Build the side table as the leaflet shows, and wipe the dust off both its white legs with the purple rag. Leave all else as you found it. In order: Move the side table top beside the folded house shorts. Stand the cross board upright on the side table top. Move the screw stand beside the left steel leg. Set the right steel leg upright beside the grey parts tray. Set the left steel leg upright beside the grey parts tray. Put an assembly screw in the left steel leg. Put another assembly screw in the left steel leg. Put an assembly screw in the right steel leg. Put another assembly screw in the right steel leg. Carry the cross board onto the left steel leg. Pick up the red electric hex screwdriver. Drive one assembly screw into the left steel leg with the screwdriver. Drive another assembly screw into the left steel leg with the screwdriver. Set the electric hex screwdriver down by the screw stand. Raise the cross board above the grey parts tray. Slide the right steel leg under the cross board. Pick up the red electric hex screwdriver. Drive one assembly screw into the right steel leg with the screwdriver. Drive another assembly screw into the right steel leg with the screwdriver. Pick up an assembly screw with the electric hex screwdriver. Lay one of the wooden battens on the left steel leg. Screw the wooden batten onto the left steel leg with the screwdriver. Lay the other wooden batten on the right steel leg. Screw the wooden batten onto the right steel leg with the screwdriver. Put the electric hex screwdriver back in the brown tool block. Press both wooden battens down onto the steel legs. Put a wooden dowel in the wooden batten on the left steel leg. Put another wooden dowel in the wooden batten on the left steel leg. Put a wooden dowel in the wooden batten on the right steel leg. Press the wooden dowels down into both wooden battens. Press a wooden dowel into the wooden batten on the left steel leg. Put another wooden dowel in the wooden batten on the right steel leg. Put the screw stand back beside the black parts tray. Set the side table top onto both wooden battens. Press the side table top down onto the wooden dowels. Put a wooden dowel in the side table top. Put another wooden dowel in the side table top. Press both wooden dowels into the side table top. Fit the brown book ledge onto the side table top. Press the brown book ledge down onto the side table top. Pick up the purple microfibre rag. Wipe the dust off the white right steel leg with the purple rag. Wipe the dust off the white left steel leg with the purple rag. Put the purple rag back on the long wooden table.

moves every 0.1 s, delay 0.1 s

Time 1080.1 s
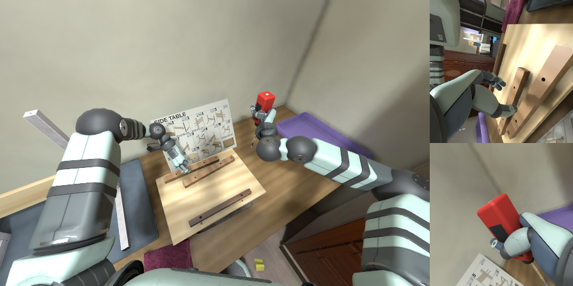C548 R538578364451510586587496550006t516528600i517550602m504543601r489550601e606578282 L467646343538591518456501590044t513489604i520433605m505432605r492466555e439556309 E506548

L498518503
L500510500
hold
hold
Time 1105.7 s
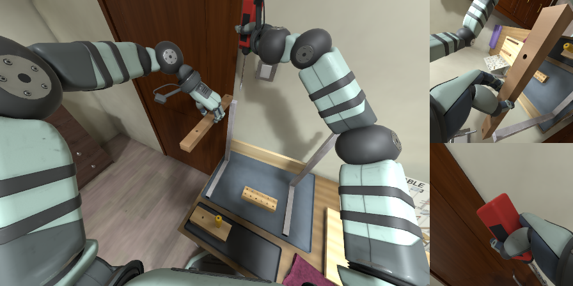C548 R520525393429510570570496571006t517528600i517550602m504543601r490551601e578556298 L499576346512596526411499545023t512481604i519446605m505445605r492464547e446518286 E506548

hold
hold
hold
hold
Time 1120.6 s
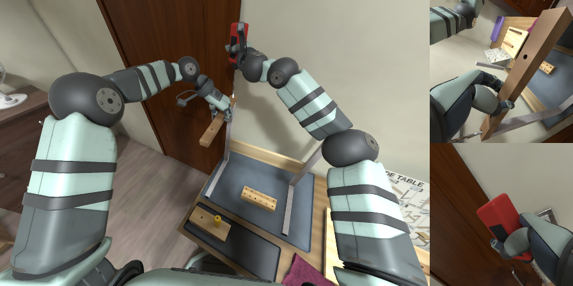C548 R513539399429510570570496571006t517528600i518550602m504543601r490551602e574562300 L508588362513596527409501541023t512481604i519445605m504445605r492464547e451533300 E506548

R500500497
R500499497
hold
hold
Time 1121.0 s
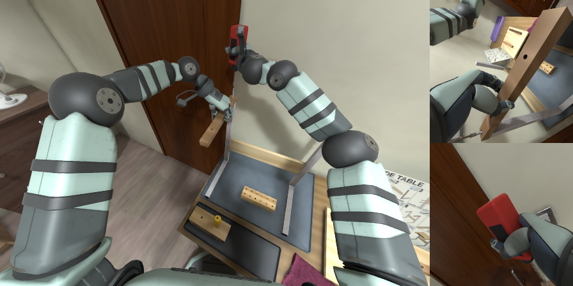C548 R513540399429510570570496571006t517528600i518550602m504543601r490551602e574563300 L508588362513596527409501541023t512481604i519445605m504445605r492464547e451533300 E506548

hold
hold
hold
R500500498
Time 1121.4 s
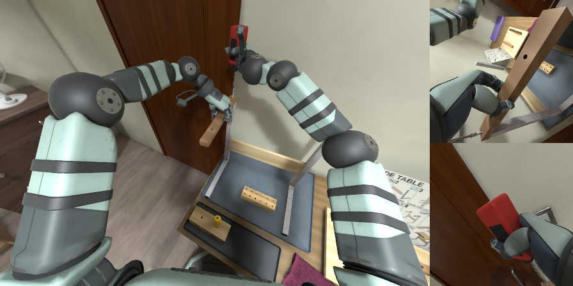C548 R513540399429510570570496571006t517528600i518550602m504543601r490551602e574563300 L508588362513596527409501541023t512481604i519445605m504445605r492464547e451533300 E506548

R500502498
R500503498
R500503498r500494498
R500504498
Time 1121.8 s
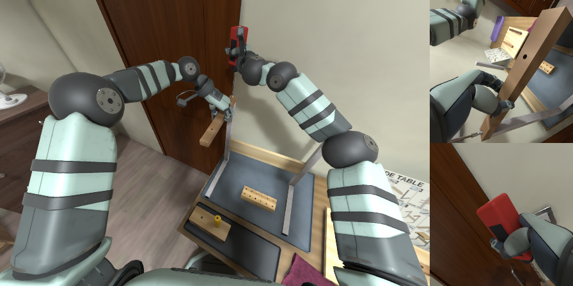C548 R513541399429510570570496571006t517528600i518550602m504543601r490551602e575563300 L508588362513595527409501541023t512481604i519445605m504445605r492464547e451533301 E506548

R500505499
R500506499
R500507500
Lt506453472i497526487m500524486
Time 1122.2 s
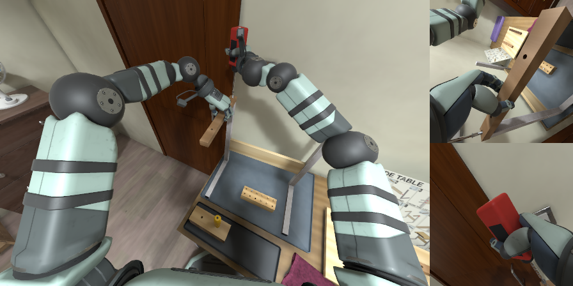C548 R513541399429510570570496571006t517528600i518550602m504543601r490550601e575563301 L508588363513595527409501541023t512481604i519445605m504445605r492464547e451534301 E506548

R500507501499501500500
hold
hold
hold
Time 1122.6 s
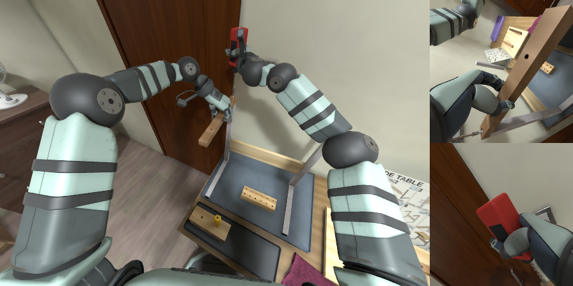C548 R513542399429511570570495571006t517528600i518550602m504543601r490550601e575563301 L508588363513595527409501541023t512481604i521446605m506446605r492464547e451534301 E506548

R500506499
hold
hold
hold
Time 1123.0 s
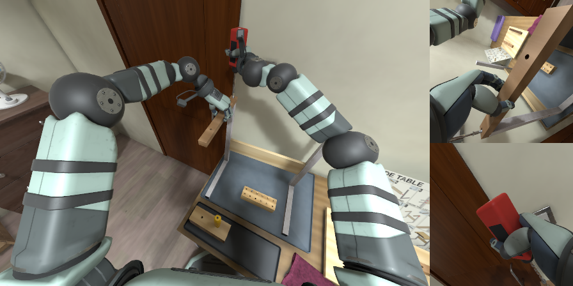C548 R513542399429511570570495572006t517528600i518550602m504543601r490550601e575564301 L508588363513595527409501541023t512481604i521446605m506446605r492464547e451533301 E506548

R500505500
Lt507452472
R500505499
hold
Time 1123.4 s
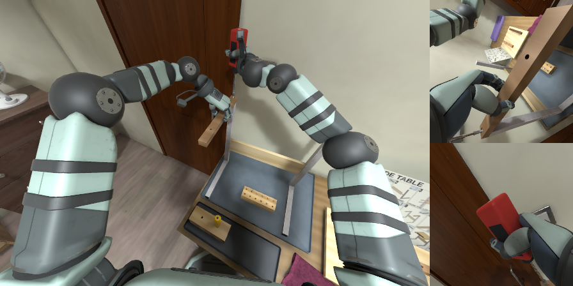C548 R513542399429511570570496572006t517528600i518550602m504543601r490550601e575564300 L508588363513595527409501541023t512481604i522446605m506446605r492464547e451533301 E506548

hold
hold
hold
R500502499
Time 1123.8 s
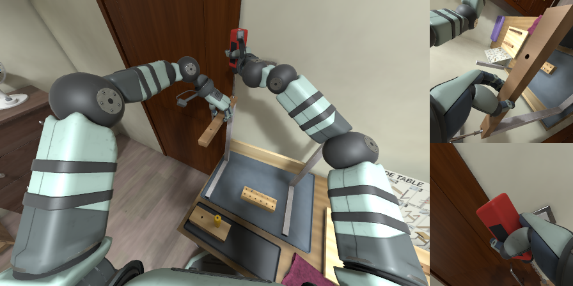C548 R513543399429511570570496572006t517528600i518550602m504543601r490550601e575564300 L508588363513595527409501541023t512481604i522446605m506446605r492464547e451533301 E506548

R500499499
R500496499
R500494498
R500493497501502501500
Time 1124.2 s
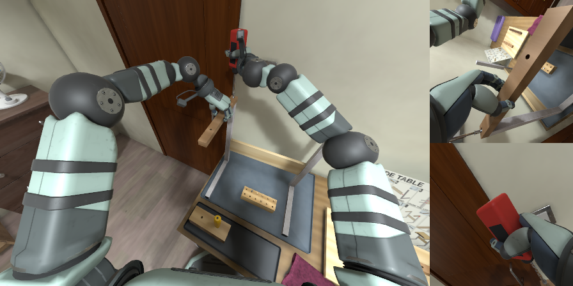C548 R513543399429512569570496572006t517528600i518550602m504543601r490550601e575563300 L508588362513596527409501541023t512481604i522446605m506445605r492464547e451533300 E506548

hold
R499494496m499497499r501493497 Lt508452471
hold
hold
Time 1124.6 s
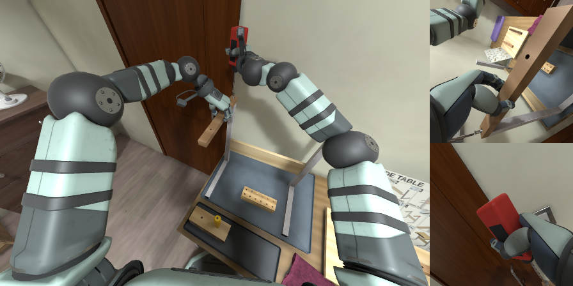C548 R513541399430510570570496571006t517528600i518550602m504543601r490550601e575563300 L508588362513595527409501541023t513481604i522446605m506445605r492464547e451533300 E506548

Rt504534481r501495499 L500500498
hold
hold
hold
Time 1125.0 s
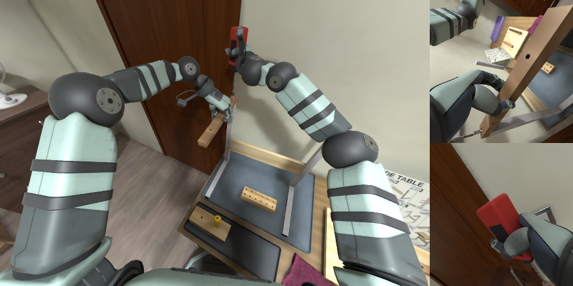C548 R513541399430510571571496571006t517528600i518550602m503544601r491550601e575563300 L508588362513596527409501541023t513481604i522446605m506446605r492464547e451533300 E506548

L500498497
L500497498
hold
L500499499
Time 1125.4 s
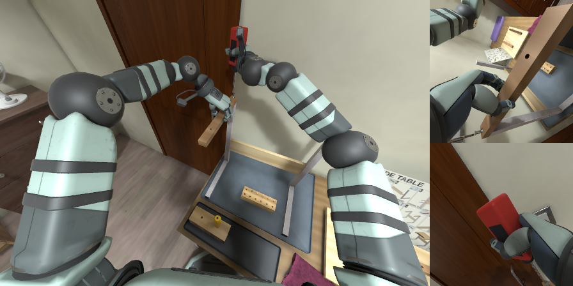C548 R513541399430510571571496571006t517528600i518550602m503544601r491550601e575563300 L508587363513595527409501541023t513481604i522446605m507446605r492464547e451533301 E506548

hold
L500499498
hold
hold
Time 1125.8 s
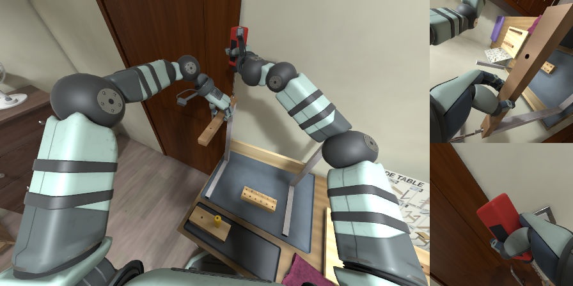C548 R513541399430510571571496571006t517528600i518550602m503544601r491550601e575563300 L508587363513596527409501541023t513481604i522446605m507445605r492464547e451534301 E506548

hold
hold
L499498497
hold
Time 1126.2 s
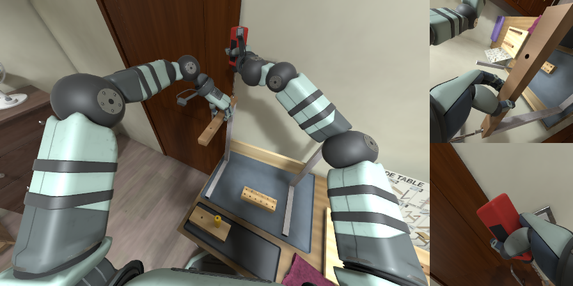C548 R513541399430510571571496571006t517528600i518550602m503544601r491550601e575563300 L508587363513596527409501541023t513481604i522446605m507445605r492464547e451534301 E506548

L499499498t508452471i494526487m497524487
L499499498
hold
hold
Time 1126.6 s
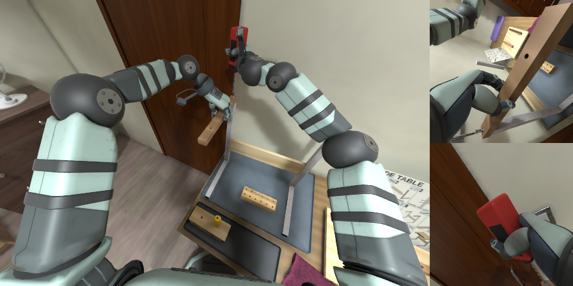C548 R513541399430510571571496571006t517528600i518550602m503544601r491550601e575563300 L508587363513596527409501541023t514481604i521446605m507446605r492464547e451534301 E506548

L500501497
hold
hold
L499499498
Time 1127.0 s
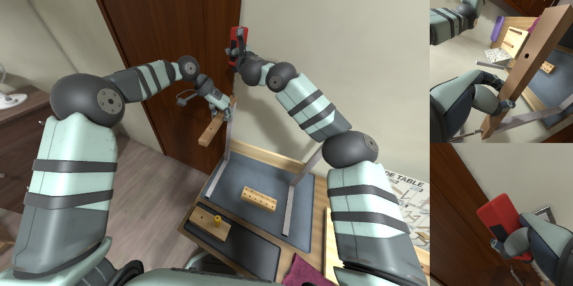C548 R513541399430510571571496571006t517528600i518550602m503544601r491550601e575563300 L508587363513595527409501541023t514481604i521446605m507446605r492464547e451534301 E506548

hold
hold
hold
L500498497
L501497497
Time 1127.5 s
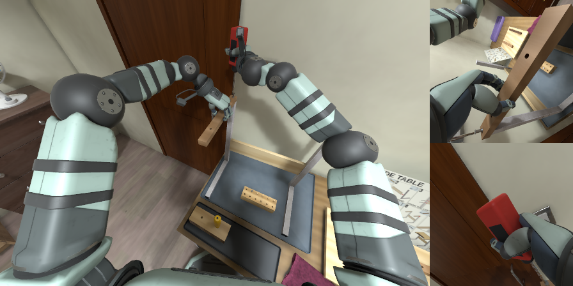C548 R513541399430510571571496571006t517528600i518550602m503544601r491550601e575563300 L508587363513595527409501542023t514481604i521446605m507446605r492464547e451534301 E506548

hold
L501499497
hold
Rm501496498r500494498
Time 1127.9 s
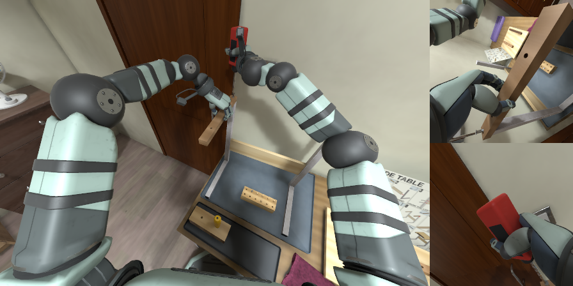C548 R513541399430510571571496571006t517528600i518550602m503544601r491550601e575563300 L508587363513596527409501541023t514481604i521446605m507446605r492464547e451534301 E506548

hold
L500500497
hold
hold
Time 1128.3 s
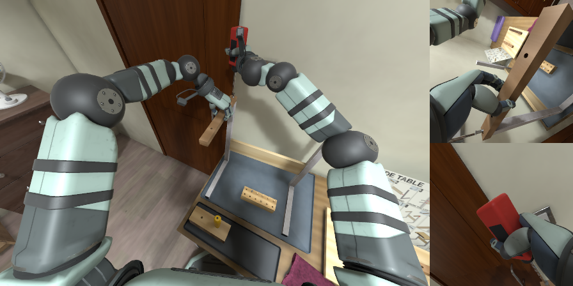C548 R513541399430510571571496571006t517528600i518550602m504543601r490550601e575563300 L508587363513596527409501541023t514481604i521446605m507446605r492464547e451534301 E506548

hold
hold
L500498498
L500496498
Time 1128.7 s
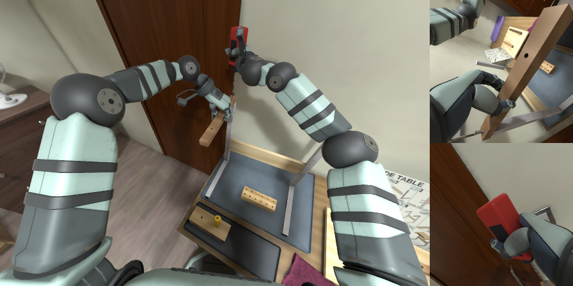C548 R513541399430510571571496571006t517528600i518550602m504543601r490550601e575563300 L508587363513596527409501541023t514481604i521446605m507446605r492464547e451534301 E506548

L500496497
L500496497
L501497497
L501497496
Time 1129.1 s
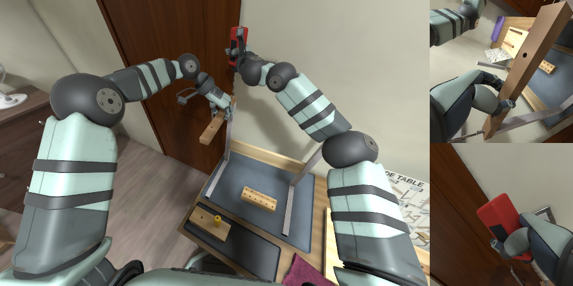C548 R513541399430510571571496571006t517528600i518550602m504543601r490550601e575563300 L509586363513596527409501541023t514481604i521446605m507446605r492464547e451534301 E506548

L501497496
L501497497
L501497497
L501498497
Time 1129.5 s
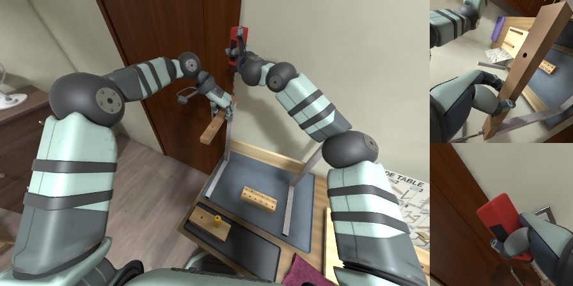C548 R513541399430510571571496571006t517528600i518550602m504543601r490550601e575563300 L509585362513596527409501541023t514481604i521446605m507446605r492464547e451533301 E506548

L500498497
L498498498
L497497499
L497498499
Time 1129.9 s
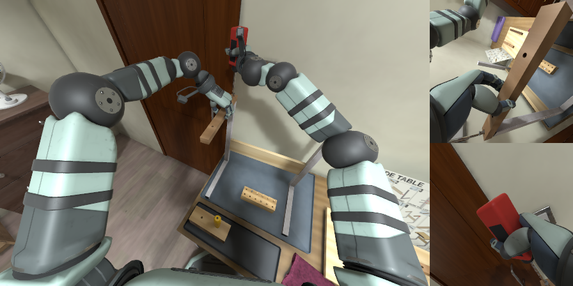C548 R513541399430510571571496571006t517528600i518550602m504543601r490550601e574563300 L509585363513596527409501541023t514481604i521446605m507446605r492464547e451534301 E506548

L497499498
L498499498
hold
hold
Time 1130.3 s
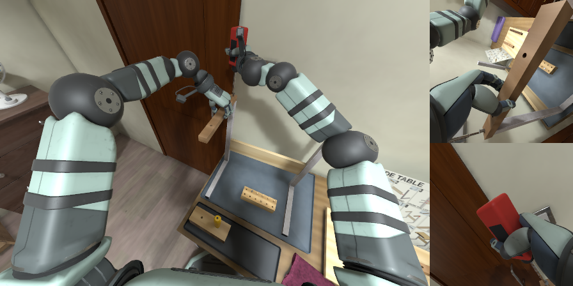C548 R513541399430510571571496571006t517528600i518550602m504543601r490550601e575563300 L508585363513596527409501542023t514481604i521446605m507446605r492464547e450534301 E506548

L500498498
L501498498
L502498497
L503498496
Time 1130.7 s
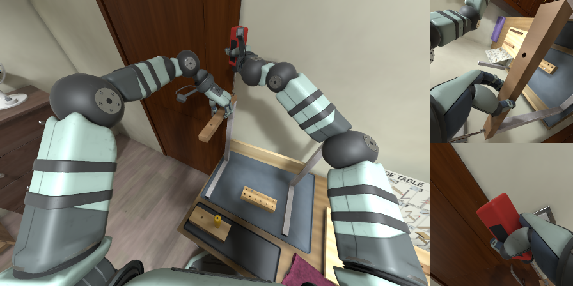C548 R513541399430510571571496571006t517528600i518550602m504543601r490550601e575563300 L509584363513596527409501541023t514481604i521446605m507446605r492464547e451534301 E506548

L502497496
L501497496
hold
hold
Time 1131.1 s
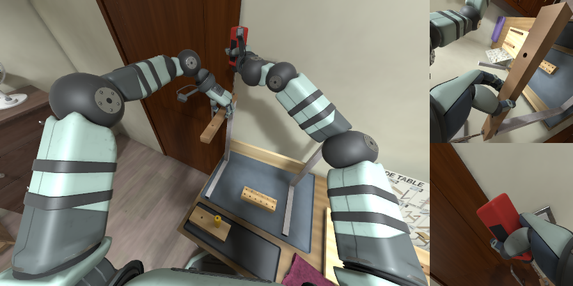C548 R513541399430510571571496571006t517528600i518550602m504543601r490550601e574563300 L509584363513596527409501541023t515481604i521446605m507446605r492464547e451534301 E506548

L498499498
hold
L498498499
L498498499
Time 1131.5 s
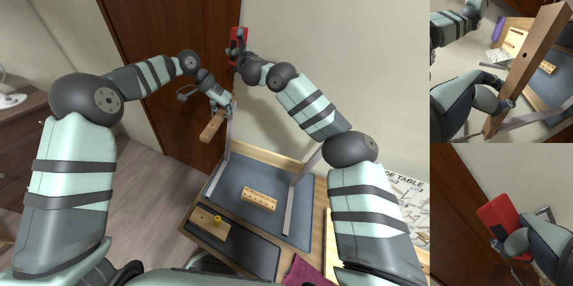C548 R513541399430510571571496571006t517528600i518550602m504543601r490550601e575563300 L509583363513596527409501542023t514481604i521446605m507446605r492464547e451534301 E506548

L498499498
hold
hold
hold
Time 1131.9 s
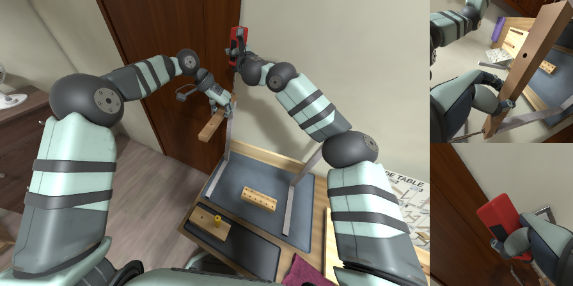C548 R513541399430510571571496571006t517528600i518550602m504543601r490550601e574563300 L508583363513596527409501542023t514481604i521446605m507446605r492464547e450534301 E506548

R501499497
R502498497
R502498498
hold
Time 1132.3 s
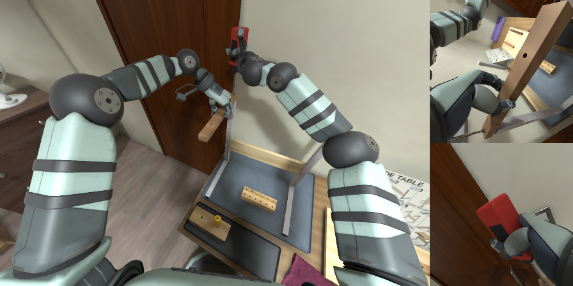C548 R514541399430510571571496571006t517528600i518550602m504543601r490550601e575563300 L508583363513596527409501542023t514481604i521446605m507446605r492464547e450534301 E506548

hold
hold
hold
hold
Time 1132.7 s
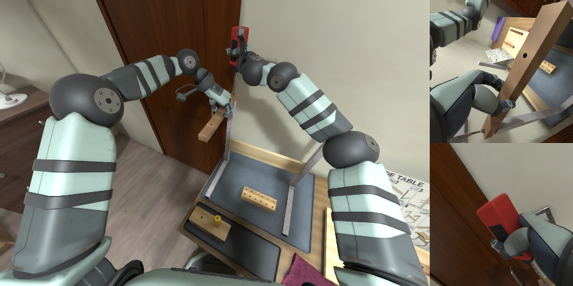C548 R514541399430510571571496571006t517528600i518550602m504543601r490550601e575563300 L508583363513596527409501542023t514481604i521446605m507446605r492464547e450534301 E506548

hold
R500500497
R500502497
R500503498
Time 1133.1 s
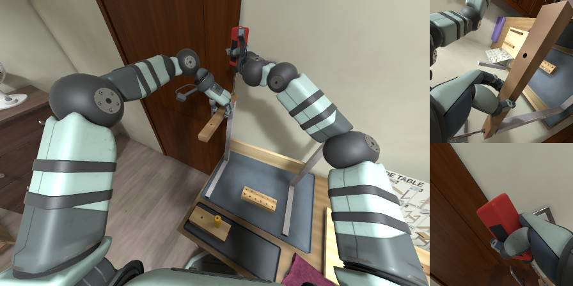C548 R514542399430510571571496571006t517528600i518550602m504543601r490550601e575563300 L508583363513596527409501542023t514481604i521446605m507446605r492464547e450534301 E506548

R499503498 Lt506452471m497523488
R499504498e498507501
R500504498
R500505498
